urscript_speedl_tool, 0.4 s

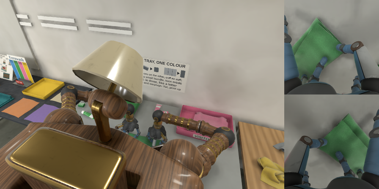R 107 1076 824, 0 100 0, -95 0 32, 47, tips 0 -33 179, 146 0 158, 0 33 179, -146 0 157. L -96 1074 889, 0 100 0, -95 0 31, 47, tips 0 33 179, 146 0 157, 0 -33 179, -144 0 159. Base. Camera 1908, 0 60 80, 100 1 0

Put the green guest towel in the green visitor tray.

speedl(in_tool([0.002, 0.001, 0.010, 0.00, 0.00, 0.00]), a=5) # right
rq_move(195) # right
set_thumb([0.000, 0.000, 0.000]) # right
set_index([0.000, 0.000, 0.000]) # right
set_middle([0.000, 0.000, 0.000]) # right
set_ring([0.000, 0.000, 0.000]) # right
speedl(in_tool([-0.001, 0.002, 0.004, 0.00, 0.00, 0.00]), a=5) # left
rq_move(193) # left
set_thumb([0.000, 0.000, 0.000]) # left
set_index([0.000, 0.000, 0.000]) # left
set_middle([0.000, 0.000, 0.000]) # left
set_ring([0.000, 0.000, 0.000]) # left
set_base([0.000, 0.000, 0.000])
